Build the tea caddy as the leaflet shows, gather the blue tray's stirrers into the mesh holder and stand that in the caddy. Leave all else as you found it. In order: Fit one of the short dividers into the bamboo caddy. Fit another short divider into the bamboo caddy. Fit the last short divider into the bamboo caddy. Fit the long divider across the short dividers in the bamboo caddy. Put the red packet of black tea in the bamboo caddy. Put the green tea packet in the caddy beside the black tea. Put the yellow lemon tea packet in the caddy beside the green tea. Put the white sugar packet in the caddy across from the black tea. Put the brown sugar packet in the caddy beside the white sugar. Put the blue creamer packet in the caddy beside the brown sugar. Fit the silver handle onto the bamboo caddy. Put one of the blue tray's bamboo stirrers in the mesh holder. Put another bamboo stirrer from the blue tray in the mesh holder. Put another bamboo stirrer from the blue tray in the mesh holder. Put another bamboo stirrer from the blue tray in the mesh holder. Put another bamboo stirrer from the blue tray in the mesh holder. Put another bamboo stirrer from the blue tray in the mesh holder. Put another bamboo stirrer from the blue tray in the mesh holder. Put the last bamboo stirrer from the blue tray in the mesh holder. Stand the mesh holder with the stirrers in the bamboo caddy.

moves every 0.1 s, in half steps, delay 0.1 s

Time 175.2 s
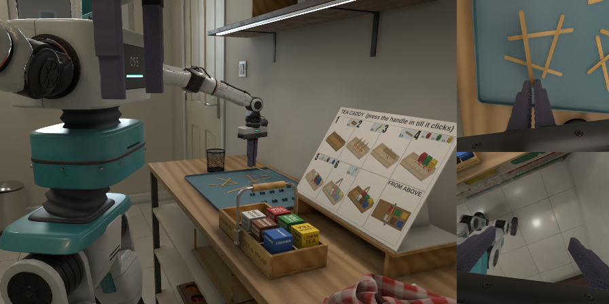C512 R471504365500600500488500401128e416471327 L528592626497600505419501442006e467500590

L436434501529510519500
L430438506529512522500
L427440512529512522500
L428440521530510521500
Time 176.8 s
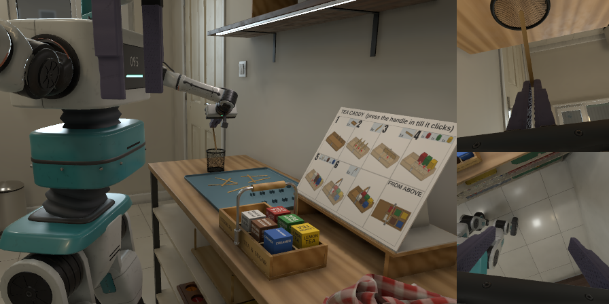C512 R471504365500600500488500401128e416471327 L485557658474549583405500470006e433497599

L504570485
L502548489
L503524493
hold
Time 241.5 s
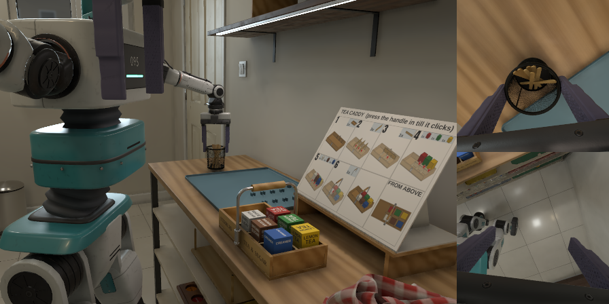C512 R471504365500600500488500401128e417471327 L488581645500600500599500486089e433495599

L517430472500520500500
L532438450500532500500
L541450432500536500500
L543462424498536501500
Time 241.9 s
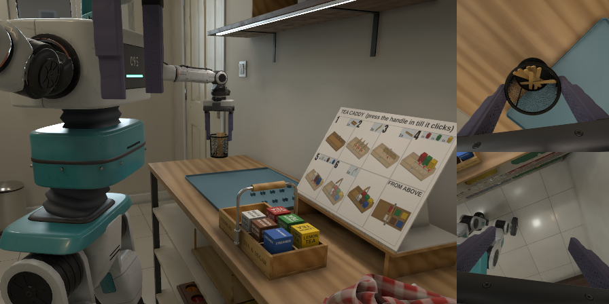C512 R471504365500600500488500401128e417471327 L494567637501600501595499468089e429494599

L542472419498536501500
L544478414498536501500
L541482413498534501500
L541484413499536498500
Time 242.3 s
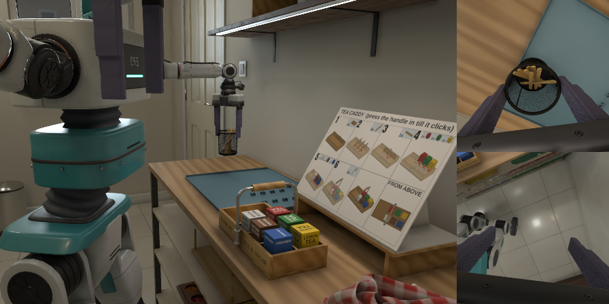C512 R471504365500600500488500401128e417471327 L503560619500600501582500443089e430494599

L537486411499536498500
L534488410498536501500
L533488409498536501500
L530490408498536501500
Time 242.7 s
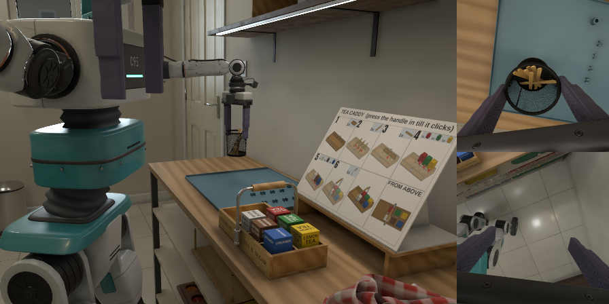C512 R471504365500600500488500401128e417471327 L511557599500600500563500423089e435494599

L528490407500534500500
L528492407499534498500
L525492407497536499500
L522492406498536501500
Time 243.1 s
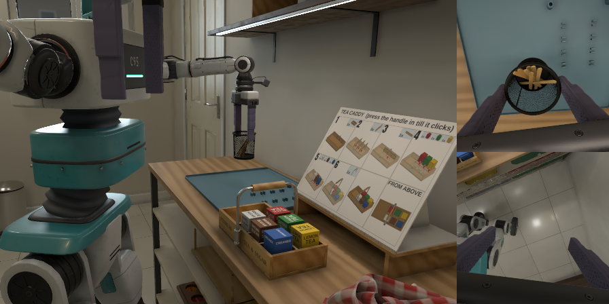C512 R471504365500600500488500401128e417471327 L518555576500600500537500407089e446494597

L519494406500536500500
Re500500500 L516496405500536500500e552492485
L516494405500536500500
L514494405500536500500
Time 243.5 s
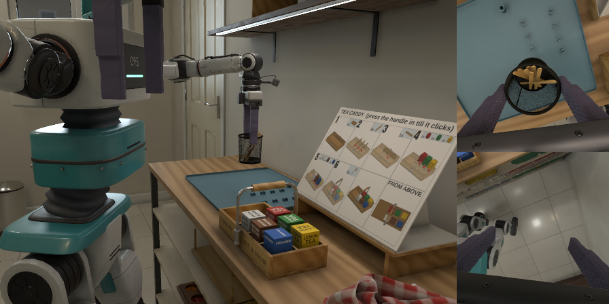C512 R471504365500600500488500401128e417471327 L522554557500600501513501401089e455493595

L508498404498536501500
L508498404497534499500
L505500403497534499500
L501500403500536500500
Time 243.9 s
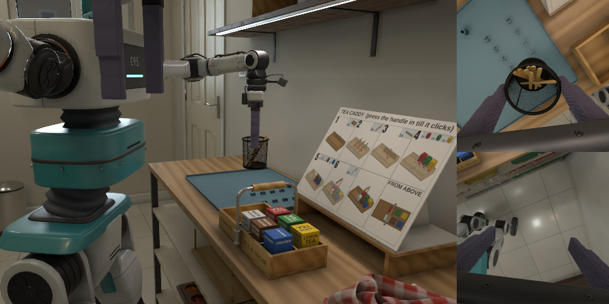C512 R471504365500600500488500401128e417471327 L524554536500600500485500401089e469492589

L498502403500536500500e559496459
L497506404500536500500e559490451
L492508405500536500500
L489510404497536499500
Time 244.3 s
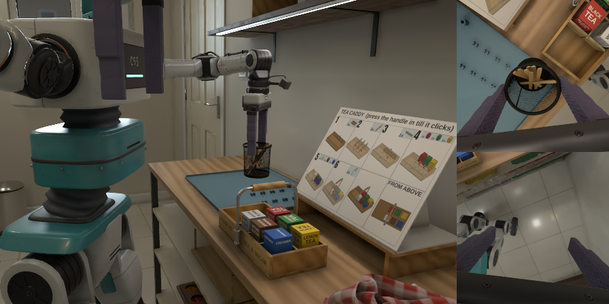C512 R471504365500600500488500401128e417471327 L523555511500600501455501411089e486491576

L486518406497536499500
L484526410500534500500
L481540421500534500500
L483550434498532501500
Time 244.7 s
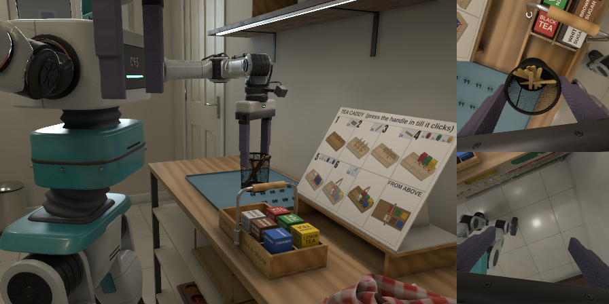C512 R471504365500600500488500401128e417471327 L520560493500600501435501424089e494493566

L488548460498526501500
L493540483499518498500
L498522497
hold
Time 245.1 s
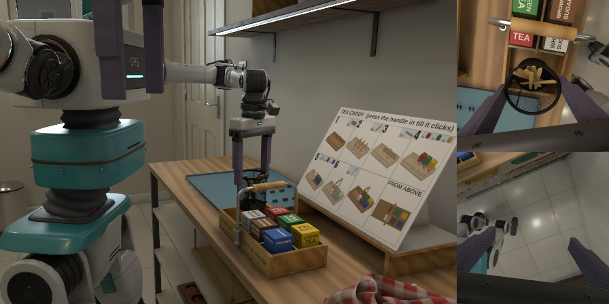C512 R471504365500600500488500401128e417471327 L517569486500600500423501436089e499498558

hold
hold
L500514500e500502500
L500530500e501508497
L500538500e501514494
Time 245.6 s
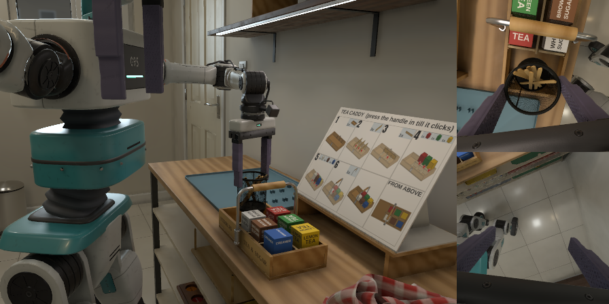C512 R471504365500600500488500401128e417471327 L518571486501600500423501436089e499498558

L500540500e498518501
L500544500e499520498
L500542500
L500532500
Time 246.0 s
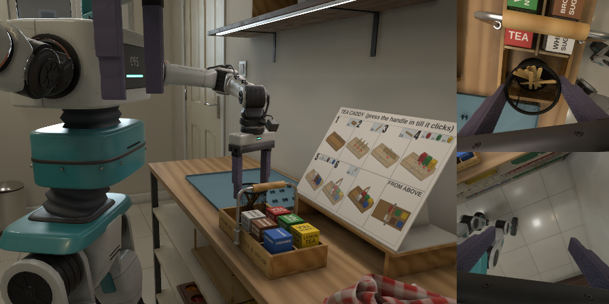C512 R471504365500600500488500401128e417471327 L518580486500600500423501436089e499502558

L500520500
hold
L499504498
hold
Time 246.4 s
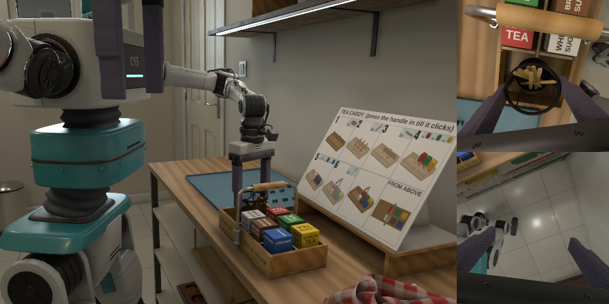C512 R471504365500600500488500401128e417471327 L518585486501600500423501436089e499505557

hold
L500502500500500500519
L500500500
hold
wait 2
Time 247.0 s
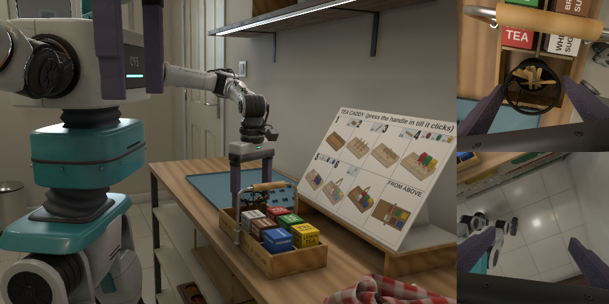C512 R471504365500600500488500401128e416471327 L518585486501600500423501436108e499505557

hold
hold
L500484500
L500466500
L498448501
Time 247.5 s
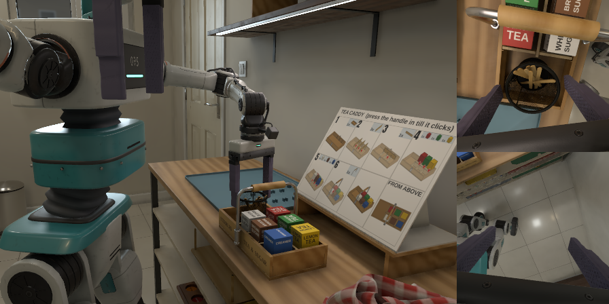C512 R471504365500600500488500401128e417471327 L518582486501600500423501436108e499504558

L496434505
L484424520
L468422535e479458540
L453434548
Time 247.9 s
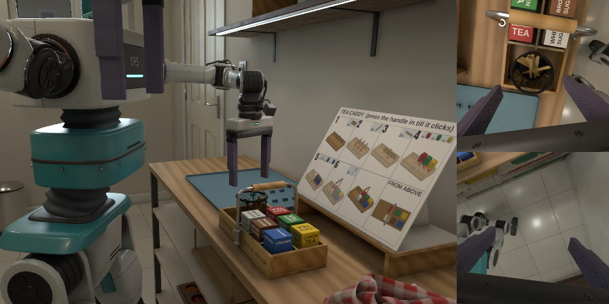C512 R472504365500600500488500401128e417471327 L515567489501600500423501436108e497498561

L445452551499500503500
L454480540
L471504524
L486510512
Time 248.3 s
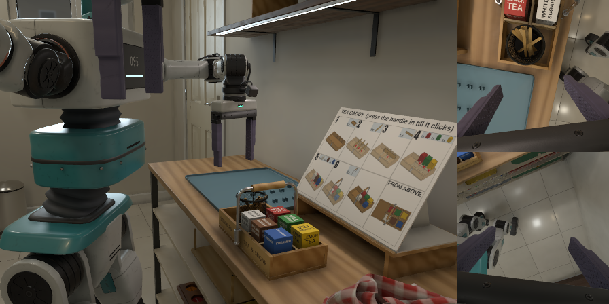C512 R471504365500600500488500401128e417471327 L505559498501600499423500436108e490493572

L495504503
hold
hold
hold
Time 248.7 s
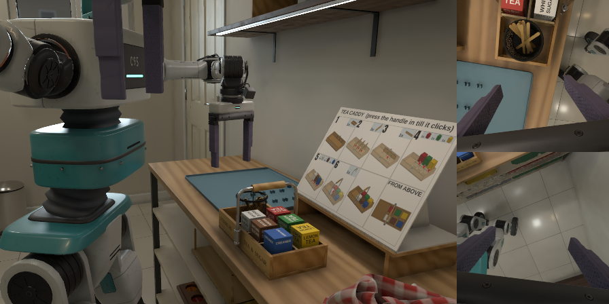C512 R471504365500600500488500401128e417471327 L504560499500600500423500436108e488493573

hold
hold
hold
hold
